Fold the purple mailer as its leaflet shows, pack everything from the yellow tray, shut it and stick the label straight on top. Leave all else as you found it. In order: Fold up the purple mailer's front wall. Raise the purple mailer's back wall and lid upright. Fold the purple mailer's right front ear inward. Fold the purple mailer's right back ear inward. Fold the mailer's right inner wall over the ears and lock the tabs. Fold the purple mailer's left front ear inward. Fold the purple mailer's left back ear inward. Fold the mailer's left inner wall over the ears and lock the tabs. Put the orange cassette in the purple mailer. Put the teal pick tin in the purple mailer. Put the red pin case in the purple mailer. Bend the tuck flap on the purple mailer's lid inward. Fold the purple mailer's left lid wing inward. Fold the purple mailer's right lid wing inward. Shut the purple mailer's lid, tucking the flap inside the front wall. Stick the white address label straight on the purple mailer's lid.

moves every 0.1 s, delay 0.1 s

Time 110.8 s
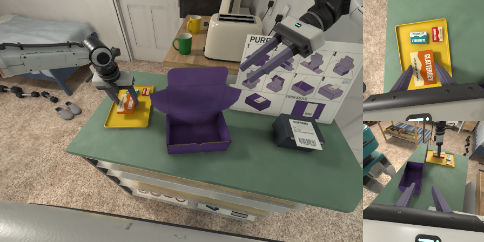C552 R551569351430571488489506599055e601534285 L441616367500598522600500502069e395532297 E508552

L506477492
L509482488
L514487483
L518492477
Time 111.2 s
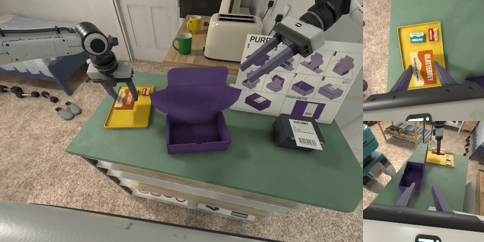C552 R551569351430571488489506599055e601534285 L444606363499598522600500502069e393527295 E508552

L524494469499500500500
L530493463
L532493459499499500500e505493503
L533494458e508491505
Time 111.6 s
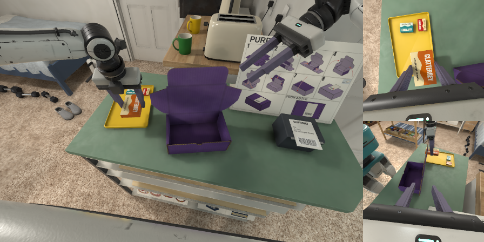C552 R551569351430571488489506599055e601534285 L455604349499598521600500503069e393525294 E508552

L533494458e512490507
L532494459
L531495464
L531495471499499500500
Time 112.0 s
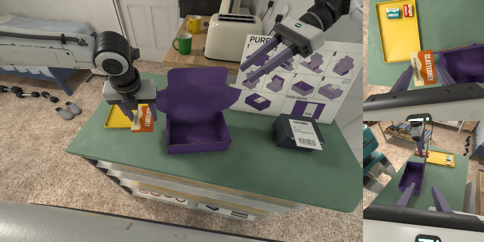C552 R551569351430571488489506599055e601534285 L469601331499598521600500504069e397522297 E508552

L534497479
L537499487
L541500497
L544502504500499499500e544499515
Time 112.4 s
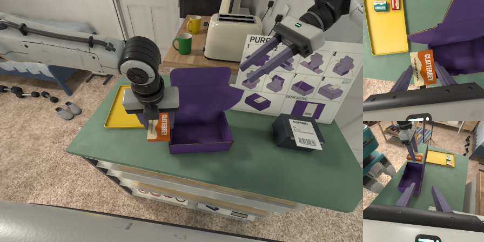C552 R551569351430571488489506599055e601534285 L485600323498598521600501505069e410520304 E508552

L548503508e547499513
L551502510
L552502511
L551503511501499499500
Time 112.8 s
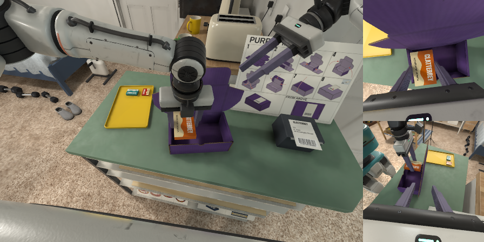C552 R551569351430571488489506599055e601534285 L506601326498598520600501506069e430521310 E508552

L544503510
L534501508
L519500505
L506500502
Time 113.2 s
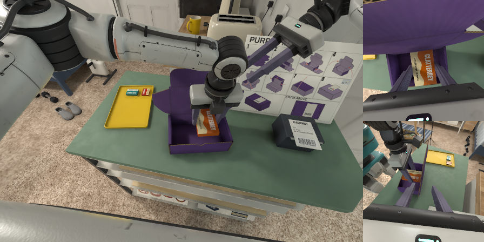C552 R551569351430571488489506599055e600534285 L524602330498598520600500507069e449524311 E508552

hold
hold
L501511500e504503500
L503523500e507508500
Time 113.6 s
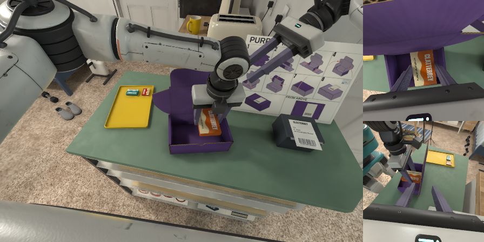C552 R551569351430571488489506599055e601534285 L524603330499598521600499507069e450524310 E508552

L504531500
L504533499
L504528499
L502521500
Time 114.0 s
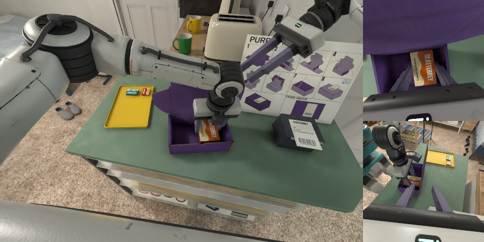C552 R551569351430571488489506599055e601534285 L526616329499598521600500507069e454530310 E508552

L500516500
L500513500500500500514
L500507500500500500512
hold
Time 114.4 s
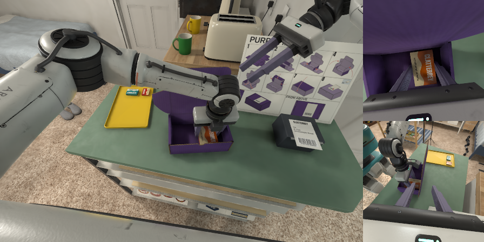C552 R551569351430571488489506599055e601534285 L526623330499598521600500507071e455535310 E508552

hold
hold
hold
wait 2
L500487500
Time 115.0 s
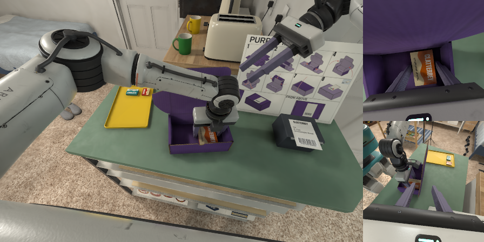C552 R551569351430571488489506599055e601534285 L526623330499598521600500507081e455535310 E508552

L500474500e498482500
L500464500
L499462500
L497467500
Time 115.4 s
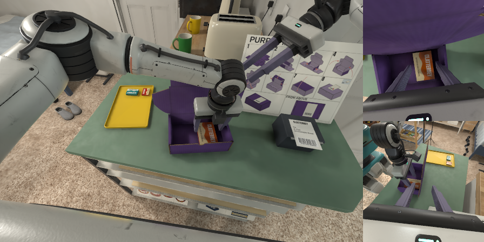C552 R551569351430571488489506599055e601534285 L526611330499598521600500507081e454529311 E508552

L493475500500500500497
L487483499500500500497
L481488498500500500496
L472493498
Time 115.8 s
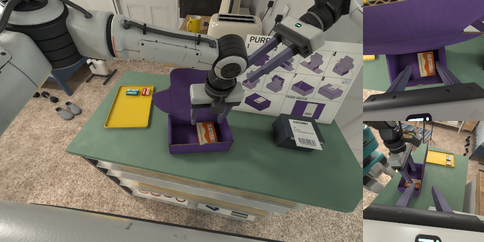C552 R551569351430571488489506599055e601534285 L522601329499598521600499507081e449523310 E508552

L464497497499500501500e467494500
L455499497499500501497e458492497
L449499496500500501494
L446499496
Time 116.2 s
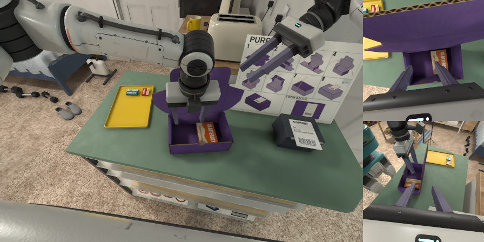C552 R551569351430571488489506599055e600534285 L505599328499598521600500506071e434520310 E508552

L446499497
L446500499
L446500501500501500500e449500478
L448500504501502500500
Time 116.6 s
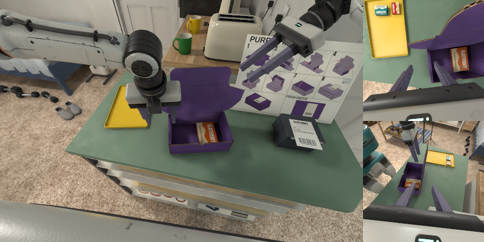C552 R551569351430571488489506599055e601534285 L481599327499598522600499506071e411520304 E508552

L451500506501502501497
L457500510501501501497
L464500515502501501497
L471501522502502501497
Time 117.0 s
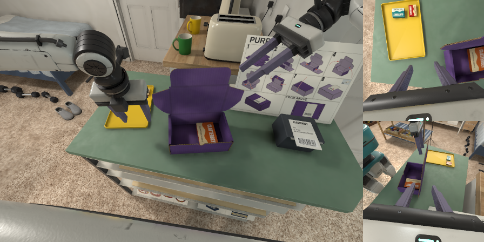C552 R551569351430571488489506599055e601534285 L461599331500597524600499503071e391522293 E508552

L477501528502502501500
L485500534502501500500e498499498
L491499539502501500500
L495499547503502500500
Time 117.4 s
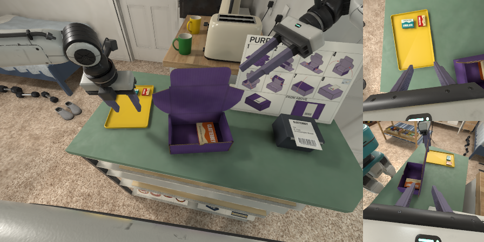C552 R551569351430571488489506599055e601534285 L452599344501596526600499501068e386524289 E508552

L495501552503502500500
L492504554503502500500
L488506553504502500500e517503514
L482510551504503500500
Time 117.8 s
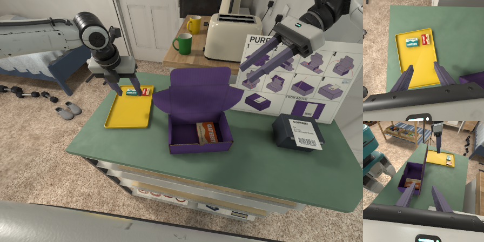C552 R551569351430571488489506599055e601534285 L449600366501596529600499497068e393525294 E508552

L479512547504503500500
L479513540503502500500
L483511531503501500500
L490506518
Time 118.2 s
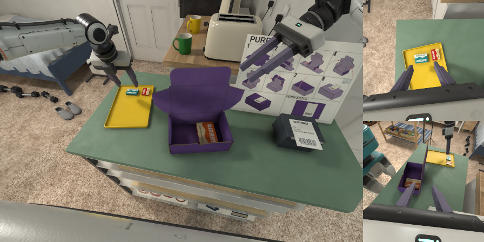C552 R551569351430571488489506599055e601534285 L440605385503595532600499494068e399529299 E508552

hold
hold
hold
L501510503501501500500
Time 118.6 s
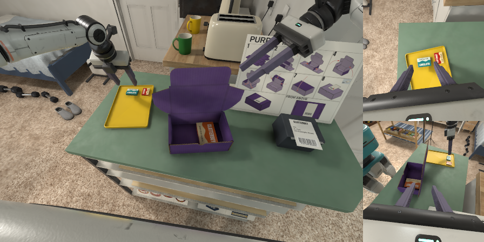C552 R551569351430571488489506599055e601534285 L439606388503594534600500494068e400531300 E508552

L501521506
L501525507
L501523507
L501520506
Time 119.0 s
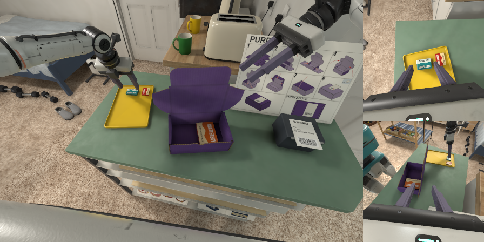C552 R551569351430571488489506599055e601534285 L439614390503594534600500493068e402534302 E508552

L501516506
L500513505e507504503
L500512504
L500507502
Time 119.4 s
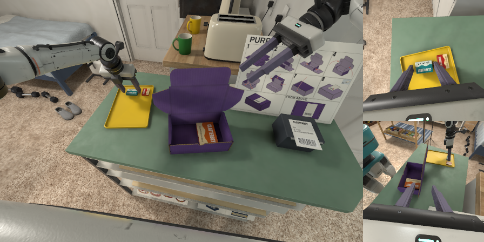C552 R551569351430571488489506599055e601535285 L439622393503594534600499493068e406539303 E508552

L500503501
hold
L500500500500500500482
hold
hold
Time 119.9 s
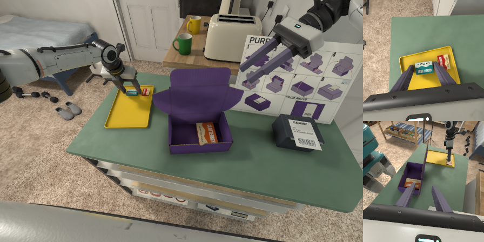C552 R551570351430571488489506599055e601535285 L439623393503594534600500493068e407540304 E508552

hold
hold
hold
hold
L500500500500500500490
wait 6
L500487500
L500474500
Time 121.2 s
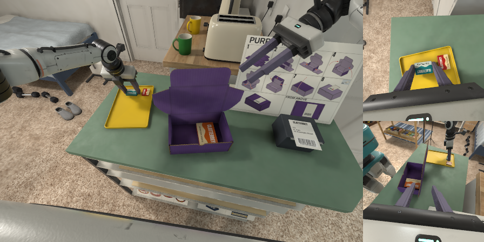C552 R551570351430571488489506599055e601535285 L439623393503594534600500493057e407540304 E508552

L500469499
L502471496
L504475491
L507480484e490484494
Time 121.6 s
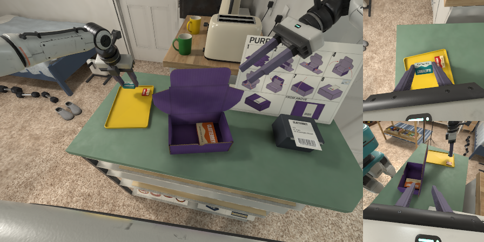C552 R551570351430571488489506599055e601535285 L440610392503594534600500493057e404534303 E508552

L511485476499499500500
L513488469499498500500
L515490461500498500500
L516491453499498500500
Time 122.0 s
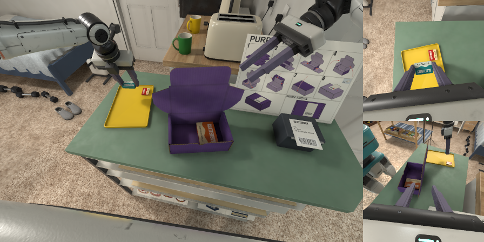C552 R551569351430571488489506599055e600534285 L445602380502594535600500495057e398527299 E508552

L515492449499498500500
L512494448499498500500e484492486
L508497447499498500500
L506499448499498500500
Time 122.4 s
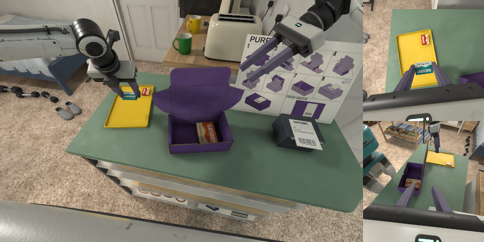C552 R551569351430571488489506599055e600534285 L450599358501594535600500498057e390525292 E508552

L506500452499498500500
L508500459498498500500
L513501465498498500500e500496500
L519501469499498500500e510494508
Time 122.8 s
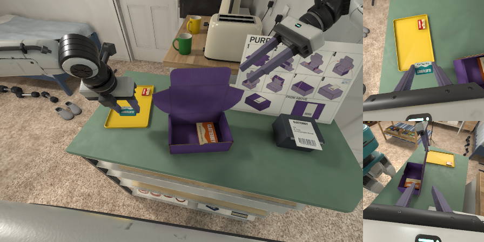C552 R551569351430571488489506599055e601534285 L454599339500594535600500501057e385525287 E508552

L526500475499498500500
L533500483499498500500
L540501489500498500500
L546501494500498500500
